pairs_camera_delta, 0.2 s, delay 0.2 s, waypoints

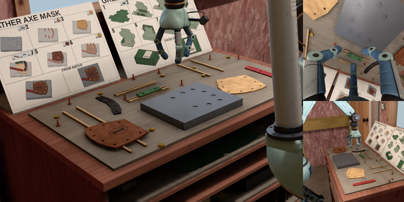R 73 -137 1526, 4 92 40, -78 28 -56, 55, tips 0 -42 146, 28 16 147, -28 16 147. Base. Camera 630, -4 -92 -40

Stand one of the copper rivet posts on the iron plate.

position x=+12 y=+19 z=+60 rotation rx=+0.1 ry=-0.8 rz=-0.5 grip=-30 thumb thumb_x=+0 thumb_y=+19 thumb_z=+0 index index_x=-10 index_y=-6 index_z=+0 middle middle_x=+10 middle_y=-6 middle_z=+0 | base forward=+0 left=+0 turn_left=+0.0
